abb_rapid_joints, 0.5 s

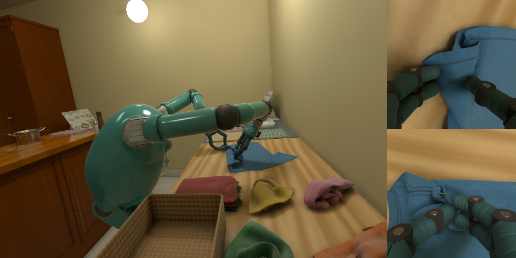R joints 121 43 -81 67 124 -107 -35, 497 -80 837, -56 2 -83, 2 100 1, 0, tips 0 -5 144, 12 8 146, -12 9 146. L joints 131 79 -100 142 -113 71 103, 448 173 805, 41 -2 -91, 91 11 41, 29, tips 0 24 145, 12 -22 146, -12 -22 146. Torso joints 322. Base. Camera 301 -1035 1156, 0 98 -18, 99 -2 -12
T_ROB_R: MoveAbsJ [120.5,42.9,-81.2,67.3,123.9,-106.9,-34.8], vmax, fine, tool0;
T_ROB_R: g_MoveTo 0.0;
T_ROB_R: Set_thumb [0.0,-5.0,144.3];
T_ROB_R: Set_index [11.5,7.7,146.4];
T_ROB_R: Set_middle [-11.5,8.6,146.0];
T_ROB_L: MoveAbsJ [131.3,79.0,-100.5,142.1,-112.8,70.8,103.1], vmax, fine, tool0;
T_ROB_L: g_MoveTo 28.9;
T_ROB_L: Set_thumb [0.0,24.2,145.0];
T_ROB_L: Set_index [11.5,-21.6,146.3];
T_ROB_L: Set_middle [-11.5,-22.1,146.2];
Set_torso [321.7];
Set_base [0.0,0.0,0.0];

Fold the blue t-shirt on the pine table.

T_ROB_R: MoveAbsJ [122.5,53.1,-79.5,96.3,123.0,-95.5,-18.2], vmax, fine, tool0;
T_ROB_R: g_MoveTo 0.4;
T_ROB_R: Set_thumb [0.0,23.2,124.6];
T_ROB_R: Set_index [11.5,-17.0,132.8];
T_ROB_R: Set_middle [-11.5,-14.2,133.6];
T_ROB_L: MoveAbsJ [131.2,79.1,-100.5,142.1,-113.1,70.7,103.1], vmax, fine, tool0;
T_ROB_L: g_MoveTo 31.5;
T_ROB_L: Set_thumb [0.0,24.4,145.0];
T_ROB_L: Set_index [11.5,-25.8,148.0];
T_ROB_L: Set_middle [-11.5,-22.4,146.2];
Set_base [-0.2,0.1,0.0];
